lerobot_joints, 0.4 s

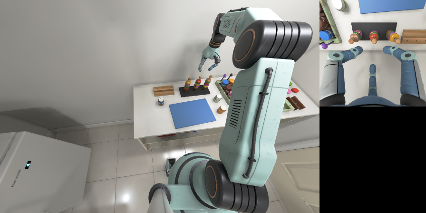R joints 8 41 65 1 69 -76, 617 -83 238, 0 0 -100, 37 93 0, 56, tips 0 -36 147, 31 18 146, -32 18 146. Torso joints 317. Base. Camera 34 211 731, 49 0 -87, 1 -100 0
{"j1.pos": 7.7, "j2.pos": 41.3, "j3.pos": 65.5, "j4.pos": 0.6, "j5.pos": 68.7, "j6.pos": -76.1, "grip.pos": 39, "thumb_x.pos": 0.0, "thumb_y.pos": -35.8, "thumb_z.pos": 146.7, "index_x.pos": 31.1, "index_y.pos": 17.8, "index_z.pos": 146.2, "middle_x.pos": -31.5, "middle_y.pos": 18.2, "middle_z.pos": 146.4, "t1.pos": 316.5, "forward.pos": 0.0, "left.pos": 0.0, "turn_left.pos": 0.0}

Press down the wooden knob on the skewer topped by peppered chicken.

{"j1.pos": 7.1, "j2.pos": 40.9, "j3.pos": 65.5, "j4.pos": 0.7, "j5.pos": 69.2, "j6.pos": -75.5, "grip.pos": 39, "thumb_x.pos": 0.0, "thumb_y.pos": -35.6, "thumb_z.pos": 146.3, "index_x.pos": 31.3, "index_y.pos": 17.8, "index_z.pos": 146.1, "middle_x.pos": -31.3, "middle_y.pos": 17.9, "middle_z.pos": 146.4, "t1.pos": 316.5, "forward.pos": 0.0, "left.pos": 0.0, "turn_left.pos": 0.0}
